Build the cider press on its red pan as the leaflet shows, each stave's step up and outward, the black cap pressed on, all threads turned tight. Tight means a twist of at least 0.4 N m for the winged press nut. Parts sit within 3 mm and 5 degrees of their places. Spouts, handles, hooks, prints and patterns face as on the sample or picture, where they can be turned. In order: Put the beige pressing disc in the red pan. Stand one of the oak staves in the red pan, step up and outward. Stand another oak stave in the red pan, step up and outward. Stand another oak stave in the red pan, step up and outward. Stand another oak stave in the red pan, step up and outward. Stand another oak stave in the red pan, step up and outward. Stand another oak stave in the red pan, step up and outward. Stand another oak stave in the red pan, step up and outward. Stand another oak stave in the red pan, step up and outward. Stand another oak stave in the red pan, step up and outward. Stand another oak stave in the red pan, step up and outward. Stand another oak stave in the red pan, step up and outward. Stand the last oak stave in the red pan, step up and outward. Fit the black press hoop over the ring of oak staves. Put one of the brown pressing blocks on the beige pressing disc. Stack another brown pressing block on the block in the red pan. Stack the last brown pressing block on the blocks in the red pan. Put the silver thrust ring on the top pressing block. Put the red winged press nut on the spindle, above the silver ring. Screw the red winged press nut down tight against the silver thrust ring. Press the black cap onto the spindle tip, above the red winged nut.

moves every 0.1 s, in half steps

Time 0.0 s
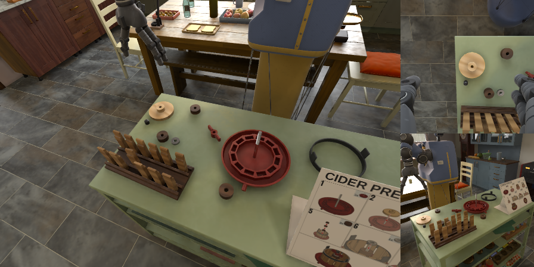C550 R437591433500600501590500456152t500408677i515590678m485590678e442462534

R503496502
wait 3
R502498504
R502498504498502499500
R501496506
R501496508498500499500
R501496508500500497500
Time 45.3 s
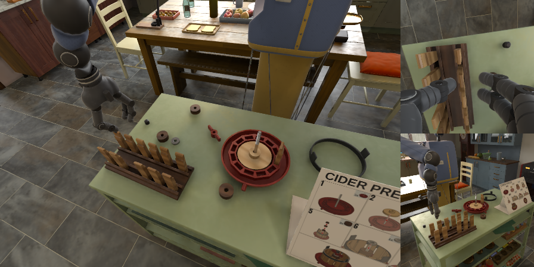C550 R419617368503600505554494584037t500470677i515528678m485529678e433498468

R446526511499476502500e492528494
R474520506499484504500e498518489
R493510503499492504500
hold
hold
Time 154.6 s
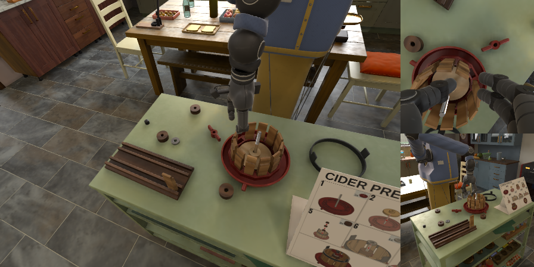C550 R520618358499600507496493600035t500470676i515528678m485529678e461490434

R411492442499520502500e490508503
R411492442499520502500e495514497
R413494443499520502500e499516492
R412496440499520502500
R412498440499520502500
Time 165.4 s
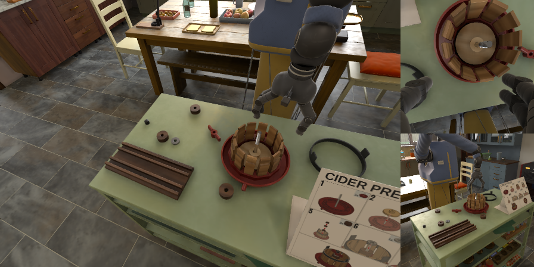C550 R558618358494600505419492558117t500429676i515568679m485569678e487481419

R603514482498476496500
R603514482497476498500
R603516480497476498500
R602518481498476496500
R602520481498476496500
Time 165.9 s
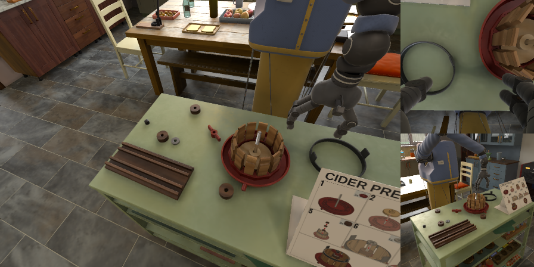C550 R586623353496600502407495538117t500429676i515569678m485569678e507484407

R602524481498474496500e580520463
R599528482498476496500
R593534483498476496500
R576544485500476497500
R557550489500478497500
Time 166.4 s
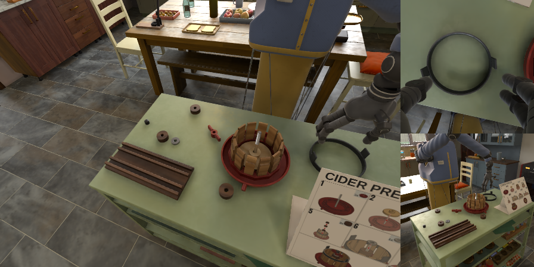C550 R610634348498600502401497515117t500429676i515569678m485569678e529491398

R533542494497482498500
R514528500497486498500
R503512502
hold
hold
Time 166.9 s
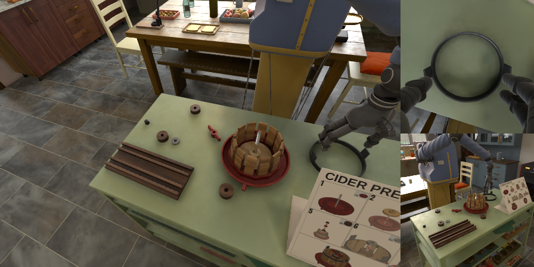C550 R613639347499600501400499507117t500429676i515569678m485569678e533496395

R502498501
hold
R500500503
hold
R499498502
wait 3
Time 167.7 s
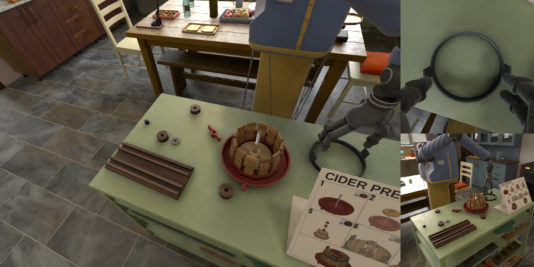C550 R613639347499600501400499507117t500429676i515569678m485569678e532496395

R500512500
R499528502
R499538502500502500500
R500540500
R502532501
